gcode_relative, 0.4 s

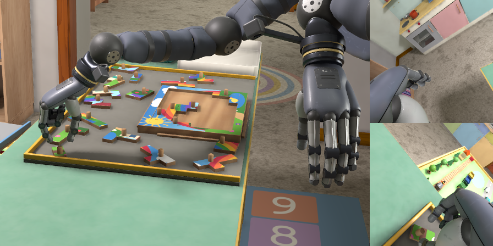R 720 -89 58, 0 0 -100, 100 1 0, 16, tips 14 24 124, 15 68 125, 6 43 74, -10 40 66, -22 39 59. L 359 430 231, 0 0 -100, -17 -99 0, 96, tips 15 12 123, 21 -106 124, 4 -106 125, -13 -107 122, -28 -104 102. Base. Camera 707 1186 595, -19 -91 -37, -98 19 5

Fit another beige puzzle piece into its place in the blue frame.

T1 G91 G1 X0.6 Y-0.3 Z-0.3 A0.0 B0.0 C0.0 S16.5
